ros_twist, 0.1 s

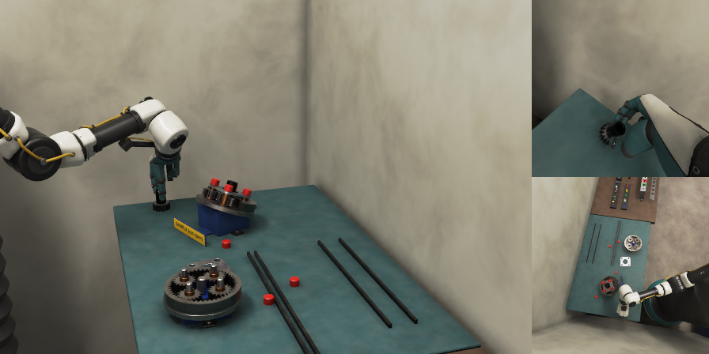R 555 -72 897, 2 5 -100, 38 92 5, 29, tips 15 25 125, 24 69 125, 6 69 126, -10 40 66, -22 39 60. Base. Camera -256 -1482 1491, 60 73 -33, 77 -64 -1

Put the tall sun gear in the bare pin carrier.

twist: {linear: {x: 0.000, y: 0.000, z: 0.000}, angular: {x: 0.00, y: 0.00, z: 0.00}}
gripper: {position: 0.021}
thumb: {thumb_x: -0.001, thumb_y: 0.082, thumb_z: 0.000}
index: {index_x: 0.000, index_y: -0.049, index_z: -0.008}
middle: {middle_x: 0.000, middle_y: -0.061, middle_z: 0.000}
ring: {ring_x: 0.000, ring_y: 0.000, ring_z: 0.000}
little: {little_x: 0.000, little_y: 0.000, little_z: 0.000}
cmd_vel: {linear: {x: 0.000, y: 0.000}, angular: {z: 0.00}}
